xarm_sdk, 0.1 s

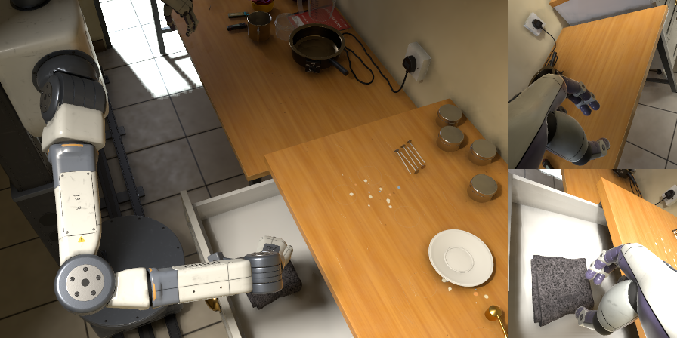R 357 -498 918, 0 0 -100, 57 82 0, 40, tips 15 19 124, 24 74 125, 6 74 125, -10 40 66, -21 39 60. L 417 357 968, 1 0 -100, -73 68 0, 41, tips 15 -19 124, 24 -75 125, 6 -75 125, -10 -41 66, -21 -39 59. Camera 134 -984 2004, 22 56 -80, 93 -37 0
right.set_servo_cartesian([356.9, -497.9, 917.7, -180.0, 0.0, 145.0])
right.set_gripper_position(356)
right.move_thumb(14.9, 19.1, 123.9)
right.move_index(23.5, 74.1, 124.9)
right.move_middle(6.4, 74.4, 124.9)
right.move_ring(-9.8, 40.0, 65.7)
right.move_little(-21.3, 38.7, 59.6)
left.set_servo_cartesian([416.9, 357.3, 968.0, -179.8, 0.2, -132.8])
left.set_gripper_position(359)
left.move_thumb(15.1, -19.2, 124.2)
left.move_index(23.5, -74.5, 125.3)
left.move_middle(6.4, -74.8, 125.3)
left.move_ring(-9.9, -40.7, 65.8)
left.move_little(-21.0, -39.3, 59.3)

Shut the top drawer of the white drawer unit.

right.set_servo_cartesian([341.4, -503.2, 917.7, -181.4, 1.7, 143.0])
right.set_gripper_position(297)
right.move_thumb(14.8, 24.0, 123.9)
right.move_index(23.5, 69.1, 124.9)
right.move_middle(6.4, 69.4, 124.9)
right.move_ring(-9.9, 40.0, 65.9)
right.move_little(-20.6, 39.0, 60.0)
left.set_servo_cartesian([416.6, 357.4, 968.1, -179.7, 0.2, -132.8])
left.set_gripper_position(360)
left.move_thumb(14.9, -18.7, 124.4)
left.move_index(23.7, -75.3, 125.1)
left.move_middle(6.4, -75.2, 125.4)
left.move_ring(-9.9, -40.7, 65.4)
left.move_little(-21.6, -39.0, 59.4)
